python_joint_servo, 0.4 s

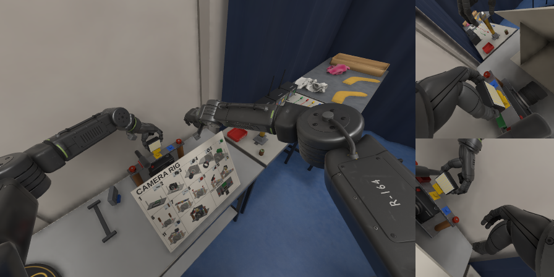R joints 93 0 -115 61 67 -25 26, 662 124 1104, 36 0 -93, 55 81 21, 40, tips 13 13 105, 20 66 105, 5 66 106, -8 34 56, -18 33 50. L joints 64 50 -71 68 93 -51 -29, 622 303 1028, -3 0 -100, -78 63 2, 55, tips 13 -4 104, 20 -71 105, 5 -71 105, -8 -35 47, -18 -34 44. Torso joints 880. Base. Camera 138 11 1553, 71 8 -70, 11 -99 0
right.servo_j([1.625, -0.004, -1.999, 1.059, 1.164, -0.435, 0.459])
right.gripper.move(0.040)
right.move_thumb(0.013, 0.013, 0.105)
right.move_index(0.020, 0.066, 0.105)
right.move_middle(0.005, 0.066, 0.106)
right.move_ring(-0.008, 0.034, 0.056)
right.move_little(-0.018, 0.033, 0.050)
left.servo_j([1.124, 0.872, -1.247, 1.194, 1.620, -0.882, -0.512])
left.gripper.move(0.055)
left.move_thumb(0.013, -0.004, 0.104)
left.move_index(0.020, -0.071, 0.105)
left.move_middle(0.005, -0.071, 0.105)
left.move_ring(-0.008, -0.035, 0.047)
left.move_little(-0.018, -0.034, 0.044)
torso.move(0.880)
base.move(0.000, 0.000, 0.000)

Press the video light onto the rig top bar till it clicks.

right.servo_j([1.626, -0.004, -1.999, 1.059, 1.166, -0.434, 0.458])
right.move_index(0.021, 0.066, 0.105)
right.move_ring(-0.008, 0.033, 0.056)
right.move_little(-0.017, 0.033, 0.050)
left.servo_j([1.103, 0.836, -1.277, 1.130, 1.644, -0.817, -0.574])
left.gripper.move(0.040)
left.move_thumb(0.014, -0.027, 0.102)
left.move_index(0.019, -0.057, 0.103)
left.move_middle(0.005, -0.062, 0.103)
